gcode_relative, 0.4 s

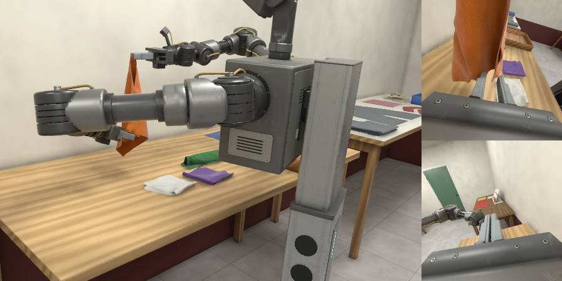R 554 -9 1234, 37 93 -3, 93 -37 0, 2. L 530 56 972, -19 -91 -37, -98 20 0, 24. Base. Camera -280 1061 1346, 42 -86 -28, -89 -46 7

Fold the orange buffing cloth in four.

T1 G91 G1 X0.0 Y0.0 Z0.0 A0.0 B0.0 C0.0 S4.9
T2 G91 G1 X0.3 Y0.0 Z-0.4 A0.0 B0.0 C0.0 S21.9
